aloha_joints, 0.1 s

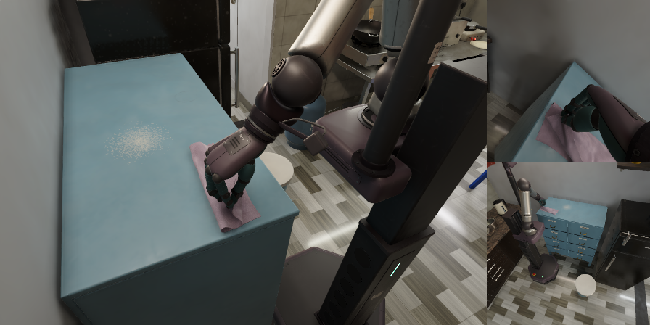R joints -79 19 28 114 -60 20 62, -38 478 1170, 3 3 -100, -4 100 3, 0, tips 15 40 125, 22 50 126, 4 48 126, -12 47 122, -27 49 110. Torso joints 856. Camera -372 610 1575, 68 -32 -66, -41 -91 2
[-1.386, 0.331, 0.485, 1.991, -1.042, 0.343, 1.089, 0.00, 0.015, 0.040, 0.125, 0.022, 0.050, 0.126, 0.004, 0.048, 0.126, -0.012, 0.047, 0.122, -0.027, 0.049, 0.110, 0.856]

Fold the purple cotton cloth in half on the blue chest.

[-1.459, 0.292, 0.444, 2.063, -1.125, 0.328, 1.225, 0.00, 0.017, 0.058, 0.119, 0.020, 0.040, 0.122, 0.005, 0.044, 0.123, -0.012, 0.047, 0.122, -0.027, 0.050, 0.110, 0.856]
